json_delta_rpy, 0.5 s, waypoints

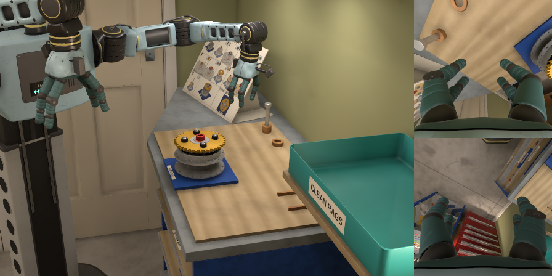R 560 -191 372, 0 0 -100, 0 100 0, 112, tips 19 -66 131, 19 66 131, -19 66 131, -19 -66 131. L 385 521 175, -13 -4 -99, 25 -97 1, 56, tips 19 36 131, 19 -36 132, -19 -35 131, -19 36 131. Base. Camera 1507 -717 785, -66 63 -41, 69 72 0

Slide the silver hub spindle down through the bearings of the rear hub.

{"right": {"position": {"x": 0.1, "y": -0.3, "z": -0.1}}, "left": {"position": {"x": -20.3, "y": 126.3, "z": -4.3}, "rotation": {"roll": 1.2, "pitch": -1.9, "yaw": -0.3}, "grip": 0.51, "thumb": {"thumb_x": 0.0, "thumb_y": -0.1, "thumb_z": -0.6}, "middle": {"middle_x": 0.0, "middle_y": 0.2, "middle_z": 0.2}, "ring": {"ring_x": 0.0, "ring_y": -0.1, "ring_z": -0.1}}, "base": {"forward": 0.0, "left": 0.2, "turn_left": 0.0}}
